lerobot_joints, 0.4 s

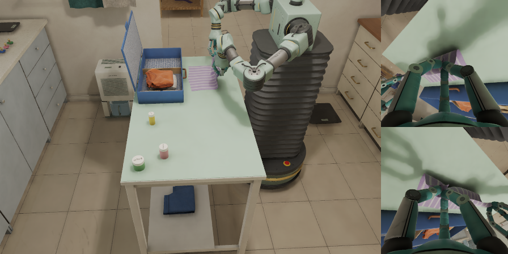R joints 71 44 -73 122 116 -98 14, 415 -119 938, 0 32 -95, -2 95 32, 9, tips 0 -15 146, -3 0 145, -17 9 145. L joints 71 43 -71 122 117 -101 15, 414 114 942, 0 -32 -95, 2 95 -32, 4, tips 0 3 146, 11 -8 146, -12 -7 143. Torso joints 377. Base. Camera 650 1597 1855, -3 -75 -66, -100 5 -1
{"right_j1.pos": 71.5, "right_j2.pos": 44.5, "right_j3.pos": -73.1, "right_j4.pos": 121.7, "right_j5.pos": 115.6, "right_j6.pos": -98.2, "right_j7.pos": 13.6, "right_grip.pos": 6, "right_thumb_x.pos": 0.0, "right_thumb_y.pos": -14.9, "right_thumb_z.pos": 146.0, "right_index_x.pos": -2.7, "right_index_y.pos": 0.2, "right_index_z.pos": 145.3, "right_middle_x.pos": -17.2, "right_middle_y.pos": 9.4, "right_middle_z.pos": 144.6, "left_j1.pos": 70.7, "left_j2.pos": 43.3, "left_j3.pos": -71.2, "left_j4.pos": 122.1, "left_j5.pos": 116.6, "left_j6.pos": -100.6, "left_j7.pos": 15.3, "left_grip.pos": 3, "left_thumb_x.pos": 0.0, "left_thumb_y.pos": 2.7, "left_thumb_z.pos": 145.8, "left_index_x.pos": 10.7, "left_index_y.pos": -8.4, "left_index_z.pos": 146.1, "left_middle_x.pos": -11.7, "left_middle_y.pos": -6.7, "left_middle_z.pos": 142.7, "t1.pos": 377.5, "forward.pos": 0.0, "left.pos": 0.0, "turn_left.pos": 0.0}

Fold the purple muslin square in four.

{"right_j1.pos": 67.1, "right_j2.pos": 47.4, "right_j3.pos": -68.1, "right_j4.pos": 117.4, "right_j5.pos": 114.5, "right_j6.pos": -89.8, "right_j7.pos": 12.6, "right_grip.pos": 5, "right_thumb_x.pos": 0.0, "right_thumb_y.pos": -8.6, "right_thumb_z.pos": 142.8, "right_index_x.pos": -10.2, "right_index_y.pos": -5.7, "right_index_z.pos": 140.0, "right_middle_x.pos": -12.2, "right_middle_y.pos": 7.6, "right_middle_z.pos": 142.6, "left_j1.pos": 65.8, "left_j2.pos": 46.0, "left_j3.pos": -65.3, "left_j4.pos": 117.7, "left_j5.pos": 115.1, "left_j6.pos": -92.8, "left_j7.pos": 14.5, "left_grip.pos": 0, "left_thumb_x.pos": 0.0, "left_thumb_y.pos": -3.4, "left_thumb_z.pos": 142.6, "left_index_x.pos": 2.5, "left_index_y.pos": -1.8, "left_index_z.pos": 141.4, "left_middle_x.pos": -11.8, "left_middle_y.pos": -6.3, "left_middle_z.pos": 142.7, "t1.pos": 377.8, "forward.pos": 0.0, "left.pos": 0.0, "turn_left.pos": 0.0}
